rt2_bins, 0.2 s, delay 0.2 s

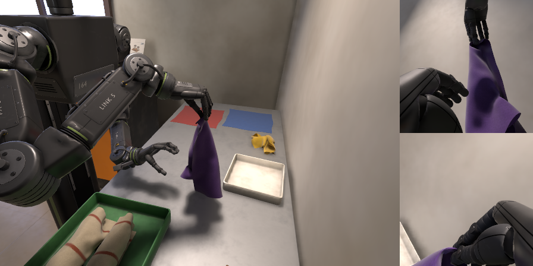R 502 -67 1142, 40 18 -90, 81 38 44, 0, tips 14 32 106, 18 42 105, 5 40 106, -11 39 102, -23 39 92. L 382 -47 943, 93 -25 -28, -35 -29 -89, 70, tips 12 2 104, 18 -81 105, 3 -81 105, -10 -81 102, -23 -80 90. Base. Camera 627 -608 1383, -21 85 -48, 97 26 3

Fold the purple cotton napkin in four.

0 128 128 128 128 128 128 255 128 128 128 128 128 128 128 128 128 128 128 128 128 128 128 129 127 129 126 127 130 32 128 128 128 128 128 128 128 128 128 128 128 128 128 128 128 128 128 128
